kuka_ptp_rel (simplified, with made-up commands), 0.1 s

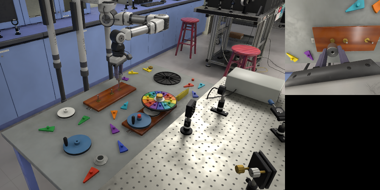R joints -14 91 93 127 -89 -87 -113, 488 -291 117, 0 0 -100, 0 -100 0, 34. Torso joints 635. Base. Camera 1123 -1282 693, -37 77 -52, 89 45 2

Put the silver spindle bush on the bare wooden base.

PTP_REL {A1 0.05, A2 -0.92, A3 1.50, A4 -0.16, A5 1.63, A6 0.65, A7 -0.02}
GRIP(28.7)
